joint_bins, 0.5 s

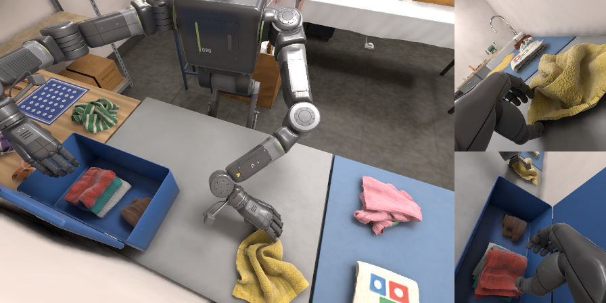R joints 95 41 -76 55 107 -83 -52, 604 -291 1012, -3 -8 -100, 40 91 -9, 53, tips 15 12 124, 21 80 126, 4 80 125, -12 81 121, -27 83 110. L joints 71 22 -87 65 20 -104 116, 608 294 806, 12 37 -92, -29 -88 -39, 45, tips 15 -17 124, 21 -78 125, 4 -78 125, -13 -79 122, -28 -81 109. Torso joints 265. Base. Camera 786 221 1514, -53 -14 -84, -25 97 0

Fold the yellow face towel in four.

128 128 128 128 128 128 128 141 128 128 128 128 128 128 128 128 128 128 128 128 128 128 128 131 144 123 151 131 153 114 142 128 127 129 128 128 128 128 128 128 128 128 128 128 129 128 129 128 128 128
